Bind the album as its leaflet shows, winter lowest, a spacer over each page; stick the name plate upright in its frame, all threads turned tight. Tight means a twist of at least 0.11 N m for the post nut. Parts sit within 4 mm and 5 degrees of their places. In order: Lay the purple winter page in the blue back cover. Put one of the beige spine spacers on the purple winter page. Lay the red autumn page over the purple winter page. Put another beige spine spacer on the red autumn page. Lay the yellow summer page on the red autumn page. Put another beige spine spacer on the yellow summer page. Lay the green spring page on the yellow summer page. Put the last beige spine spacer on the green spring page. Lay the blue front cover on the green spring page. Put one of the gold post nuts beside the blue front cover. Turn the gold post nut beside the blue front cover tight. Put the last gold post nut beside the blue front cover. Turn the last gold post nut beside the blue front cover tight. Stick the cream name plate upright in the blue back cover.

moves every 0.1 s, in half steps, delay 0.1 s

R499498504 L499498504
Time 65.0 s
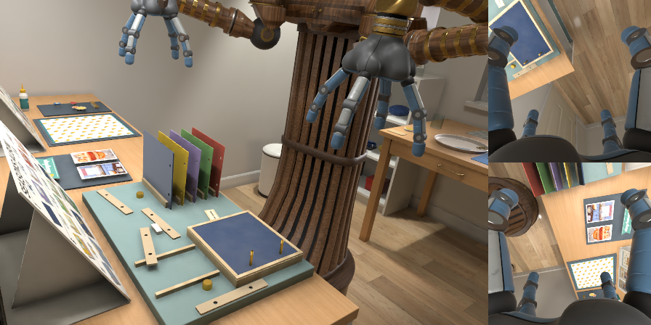C523 R440540527500600498407501538195t500390679i609500679m500609679r391500679e417496628 L563552429496600499561503579195t500610679i610500679m500390679r390500679e660498474

R499500504
hold
L501498503
Re499498496 Le495498496
Re497496495 Le496494494
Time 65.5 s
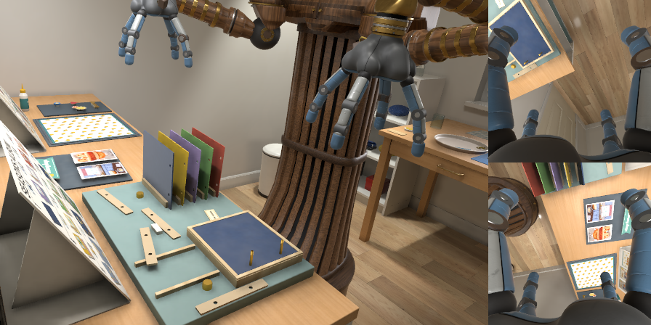C523 R440540527500600498407501538195t500390679i609500679m500609679r391500679e417496628 L563552429495600500561503579195t500610679i610500679m500390679r390500679e660499474

hold
Re499496497 Le496496494
Re499494497 Le496494494
Re497492497 Le496490494
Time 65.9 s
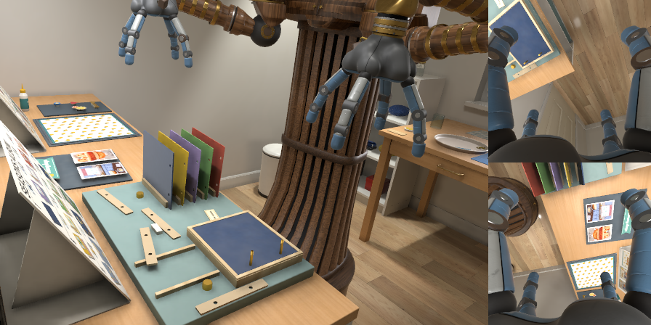C523 R440540528500600498407501538195t500390679i609500679m500609679r391500679e417495628 L563552429495600500561503579195t500610679i610500679m500390679r390500679e660497474

Re497494497 L501500504e496492494
Re497492497 Le496490494
Re497492497 Le496490494
Re497490497 Le496488494
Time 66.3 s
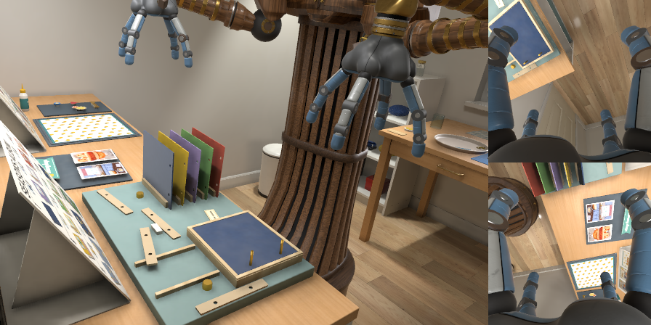C523 R440540527500600498407501538195t500390679i609500679m500609679r391500679e416492629 L563552430496600500561503579195t500610679i610500679m500390679r390500679e661495474

Re497488497 Le496488494
R501500503e497488497 Le496486494
Re496488499 Le496486494
Re496486499 Le496488494
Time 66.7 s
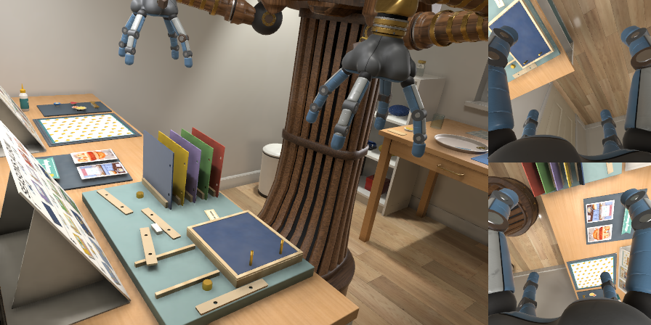C523 R440540527500600498407501538195t500390679i609500679m500609679r391500679e415489629 L563552429496600500561503579195t500610679i610500679m500390679r390500679e662491473

Re496486499 Le496486494
Re496488499 Le496486494
Re496488499 Le494486494
Re496486499 Le494484494
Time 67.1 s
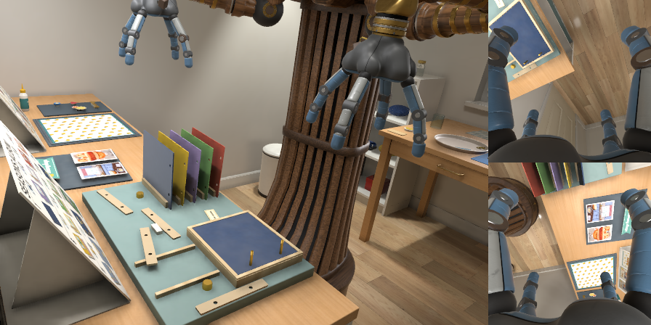C523 R440540527500600498407501538195t500390679i609500679m500609679r391500679e414485629 L563552429496600500561503579195t500610679i610500679m500390679r390500679e662488473

Re496484499 Le494482494
Re498482499 Le494482494
Re499486497 Le494486494
Re499486497 Le496484494
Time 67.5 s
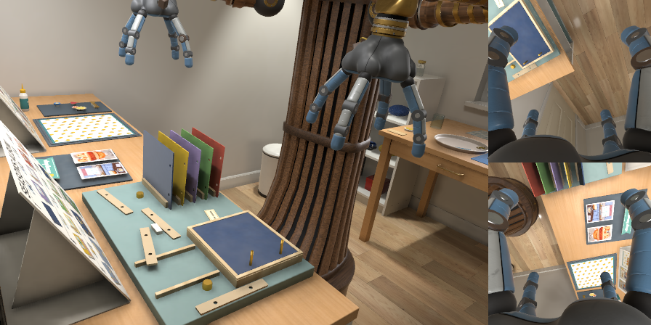C523 R440540527500600498407501538195t500390679i609500679m500609679r391500679e414481630 L563552429496600500561503579195t500610679i610500679m500390679r390500679e662483472

Re499484497 Le496482494
Re499482497 Le493482496
Re499484497 Le493482496
Re499484497 Le491482495
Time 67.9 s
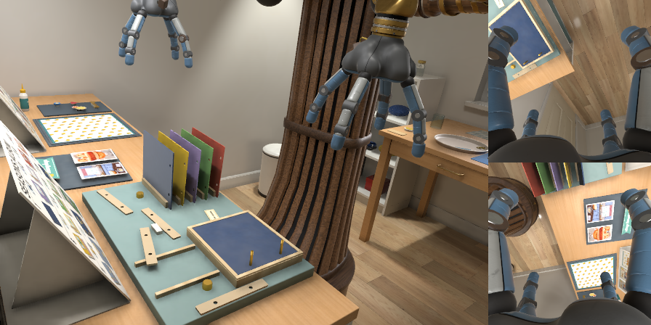C523 R440540527500600498407501538195t500390679i609500679m500609679r391500679e413477630 L563552429496600500561503579195t500610679i610500679m500390679r390500679e663479472

Re499482497 Le493480496
Re501482498 Le492480498
Re501482498 Le490484497
Re501482496 Le490484497
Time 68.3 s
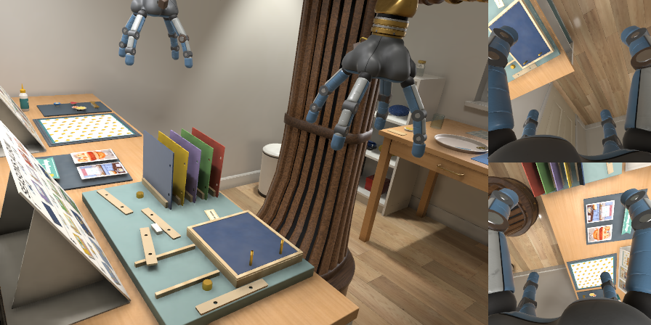C523 R440540527500600498407501538195t500390679i609500679m500609679r391500679e413473630 L563552430496600500561503579195t500610679i610500679m500390679r390500679e663474472

Re501482496 Le490482497
Re501482496 Le490482497
Re501484496 Le490484497
Re501486496 Le490486497
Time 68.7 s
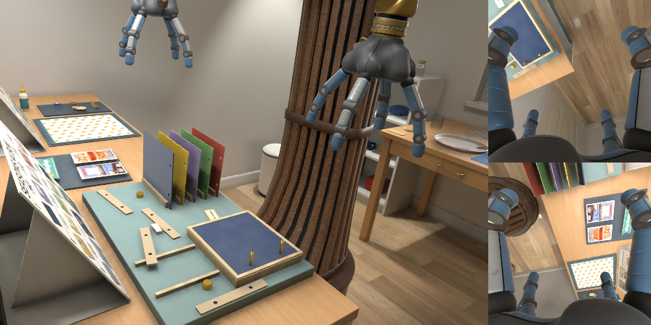C523 R440540527500600498407501538195t500390679i609500679m500609679r391500679e413468630 L563552430496600500561503579195t500610679i610500679m500390679r390500679e662470472

Re501488496 L499496502e490486499
Re503486497 Le490486497
Re503486497 Le490486499
R501498504e504484495 Le490484499
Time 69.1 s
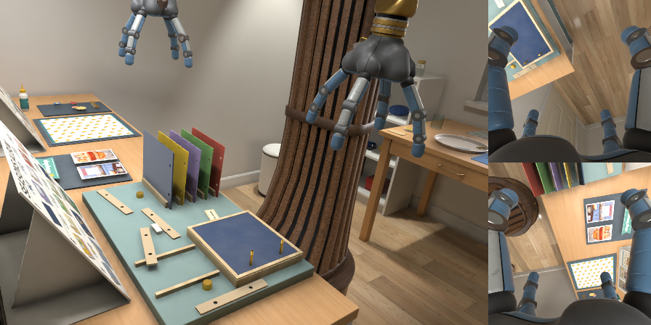C523 R440540527500600498407501538195t500390679i609500679m500609679r391500679e413464630 L563552429496600500561503579195t500610679i610500679m500390679r390500679e662467472

Re504480495 Le488480498
Re504480495 Le488480498
Re504484495 Le488484498
Re504488495 Le490488499
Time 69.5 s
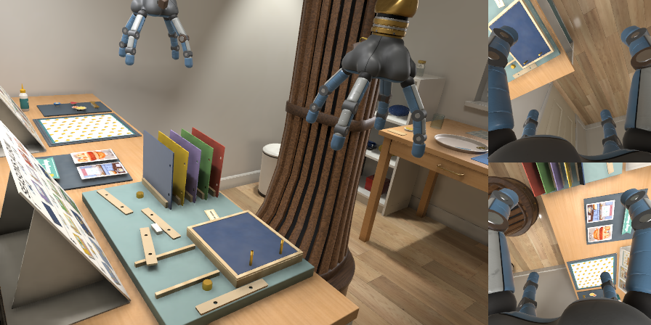C523 R440540527500600498407501538195t500390679i609500679m500609679r391500679e414460630 L563552429496600500561503579195t500610679i610500679m500390679r390500679e661462472

Re504490495 L499496504e490490499
Re504490495 Le490490499
R499496504e504490495 Le490490497
Re504490495 L501496504e490492497
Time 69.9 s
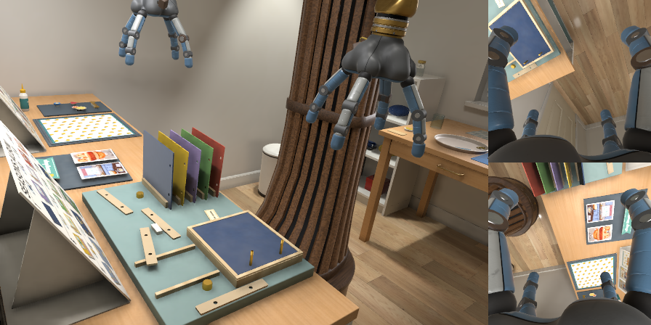C523 R440540527500600498407501538195t500390679i609500679m500609679r391500679e414457630 L563552429496600500561503579195t500610679i610500679m500390679r390500679e660459473

Re504492495 Le490492499
hold
Re502496494 Le490496497
Re502494494 Le490496497
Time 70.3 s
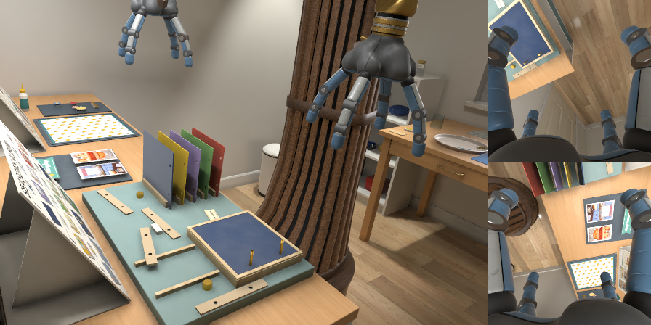C523 R440540527500600498407501538195t500390679i609500679m500609679r391500679e415455630 L563552430496600500561503579195t500610679i610500679m500390679r390500679e659457473

hold
Re502500494 Le490498497
hold
hold
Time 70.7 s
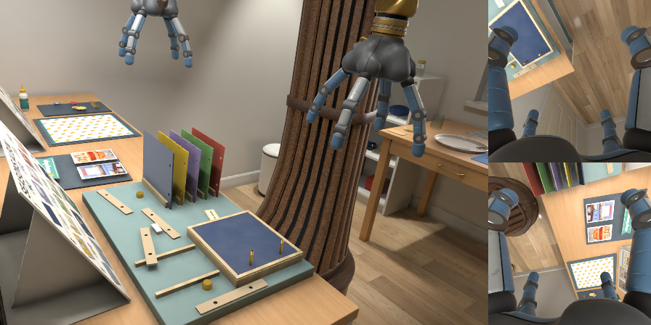C523 R440540528500600498407501538195t500390679i609500679m500609679r391500679e415454630 L563552429496600500561503579195t500610679i610500679m500390679r390500679e659456473

hold
hold
B502502499
B506508497
B511517494
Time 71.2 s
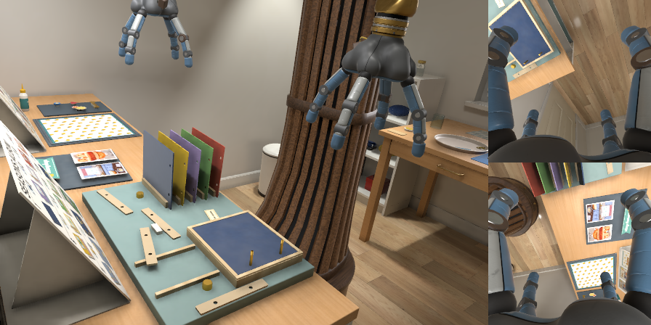C523 R440540527500600498407501538195t500390679i609500679m500609679r391500679e415454630 L563552429496600499561503579195t500610679i610500679m500390679r390500679e659456472

B516525490
B522533487
B527540485
B531545484
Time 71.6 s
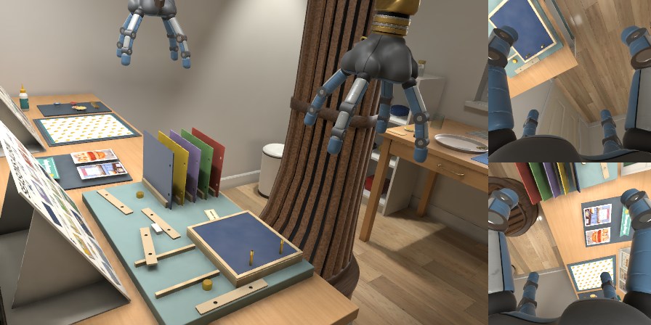C523 R440540520500600497409501540195t500390679i609500679m500609679r391500679e418454622 L560551419496600499563503578195t500610679i610500679m500390679r390500679e657456458

B534549482
B536552480
B537554478
B538555478
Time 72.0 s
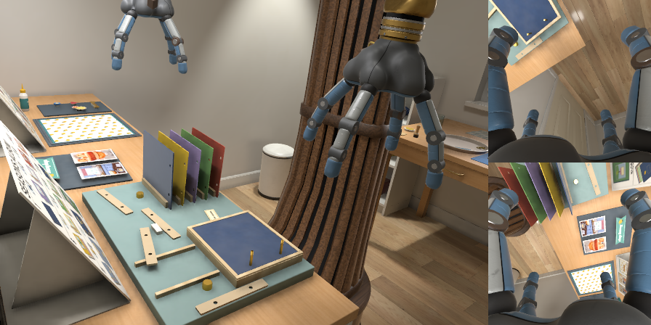C523 R441540504500600498411501545195t500390679i609500679m500609679r391500679e424454606 L556552397496600500567503575195t500610679i610500679m500390679r390500679e654456429

B538555479
B537553480
B535550481
B532546482
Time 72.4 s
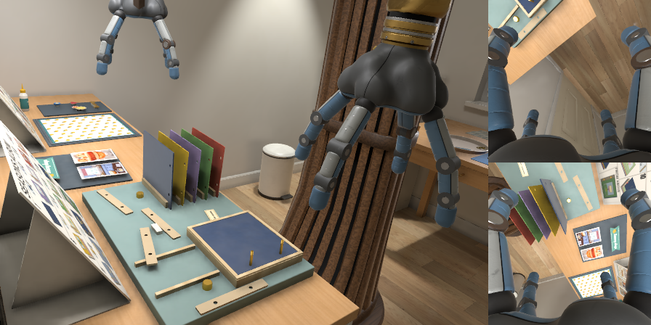C523 R440540485499600498414501550195t500390679i609500679m500609679r391500679e430454588 L548552371496600500571503570195t500610679i610500679m500390679r390500679e648456397

B528541484
B523535486
B518528489
B513520492
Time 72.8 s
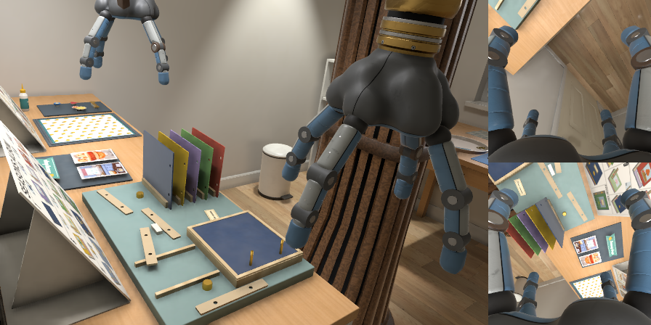C523 R438540469499600498417501555195t500390679i609500679m500609679r391500679e434454575 L539552348496600501575503566195t500610679i610500679m500390679r390500679e642456372

B508512496
hold
hold
hold
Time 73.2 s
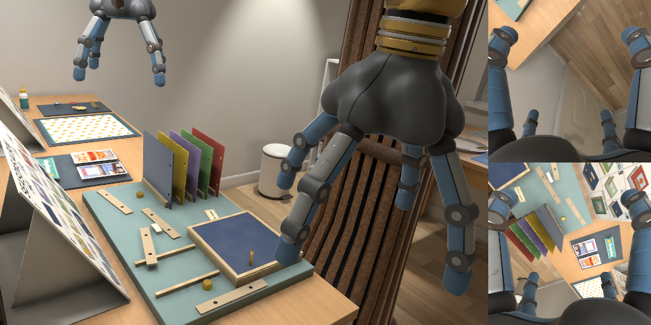C523 R438540464499600498418501557195t500390679i609500679m500609679r391500679e435454570 L537552342496600501576503565195t500610679i610500679m500390679r390500679e640456364

hold
L501500498
hold
hold
